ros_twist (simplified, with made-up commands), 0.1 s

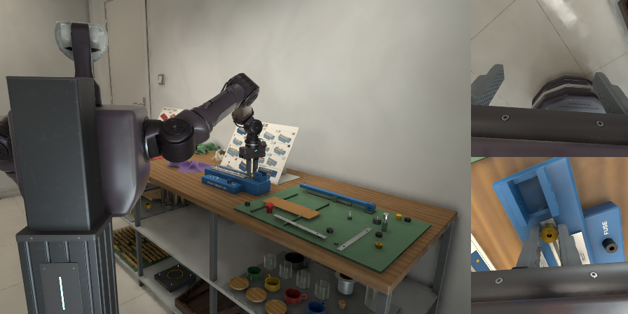R 548 -494 842, 0 -1 -100, -47 88 0, 20. L 554 185 648, 0 0 -100, 0 -100 0, 110. Base. Camera -784 -336 1237, 97 -6 -23, -6 -100 2

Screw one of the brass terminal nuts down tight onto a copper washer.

right_twist: {linear: {x: 0.001, y: -0.002, z: 0.006}, angular: {x: 0.05, y: -0.02, z: -1.99}}
right_gripper: {position: 0.000}
left_twist: {linear: {x: 0.000, y: 0.000, z: 0.000}, angular: {x: 0.00, y: 0.00, z: 0.00}}
left_gripper: {position: 0.110}
cmd_vel: {linear: {x: 0.000, y: 0.000}, angular: {z: 0.00}}
